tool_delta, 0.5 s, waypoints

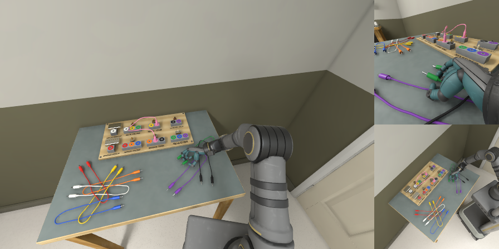R -6 654 383, -51 67 -54, -73 0 68, 12, tips 15 22 90, 15 56 92, 5 36 62. Base. Camera 654, 0 71 70, 100 0 0

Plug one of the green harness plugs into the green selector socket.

R499503502500500500501t499501501i499503500m500500501 B500500500
